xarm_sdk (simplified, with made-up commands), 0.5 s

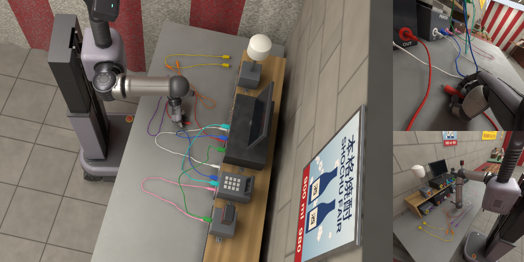R 396 -132 -3, 47 -12 -88, -25 -97 0, 2, tips 16 28 89, 17 48 91, 6 37 55, -9 34 50. Base. Camera 318 -1008 1816, 7 42 -91, 100 -1 7
arm.set_servo_cartesian([396.0, -131.7, -3.2, 180.0, -28.8, -14.3])
arm.set_gripper_position(19)
arm.move_thumb(15.5, 27.9, 89.4)
arm.move_index(16.9, 47.8, 91.0)
arm.move_middle(5.7, 36.8, 55.0)
arm.move_ring(-8.6, 34.1, 50.0)
base.move(0.0, 0.0, 0.0)

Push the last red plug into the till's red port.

arm.set_servo_cartesian([401.4, -136.0, 55.9, 179.7, -28.3, -14.5])
arm.set_gripper_position(0)
arm.move_thumb(17.2, 46.5, 79.0)
arm.move_index(19.0, 30.4, 79.5)
arm.move_middle(5.7, 38.2, 52.5)
arm.move_ring(-8.6, 35.7, 46.7)
base.move(0.0, -0.1, 0.0)
